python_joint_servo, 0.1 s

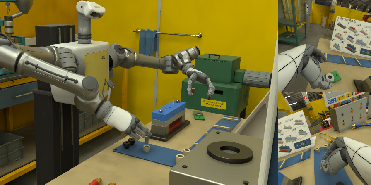R joints 118 111 -134 120 -127 14 -66, 551 -395 71, 45 65 -62, 82 -57 -1, 3, tips 16 36 134, 17 62 135, 7 47 72, -11 44 63. L joints 48 64 -30 119 -120 61 -91, 597 129 98, 16 -69 -71, -97 -22 0, 68, tips 12 -9 134, 25 -93 136, 6 -93 135, -11 -93 132. Torso joints 566. Base. Camera 963 -1408 484, -39 89 -24, 91 41 3
right.servo_j([2.067, 1.944, -2.336, 2.090, -2.222, 0.248, -1.159])
right.gripper.move(0.003)
right.move_thumb(0.016, 0.036, 0.134)
right.move_index(0.017, 0.062, 0.135)
right.move_middle(0.007, 0.047, 0.072)
right.move_ring(-0.011, 0.044, 0.063)
left.servo_j([0.839, 1.125, -0.527, 2.083, -2.087, 1.062, -1.591])
left.gripper.move(0.068)
left.move_thumb(0.012, -0.009, 0.134)
left.move_index(0.025, -0.093, 0.136)
left.move_middle(0.006, -0.093, 0.135)
left.move_ring(-0.011, -0.093, 0.132)
torso.move(0.566)
base.move(0.000, 0.000, 0.000)

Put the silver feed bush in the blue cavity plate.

right.servo_j([2.037, 1.937, -2.289, 2.052, -1.769, 0.202, -1.637])
right.gripper.move(0.000)
right.move_thumb(0.018, 0.051, 0.130)
right.move_index(0.020, 0.049, 0.131)
right.move_middle(0.007, 0.047, 0.069)
right.move_ring(-0.011, 0.045, 0.061)
left.servo_j([0.839, 1.125, -0.528, 2.082, -2.087, 1.061, -1.592])
left.move_index(0.025, -0.094, 0.135)
left.move_middle(0.006, -0.094, 0.135)
left.move_ring(-0.011, -0.094, 0.131)
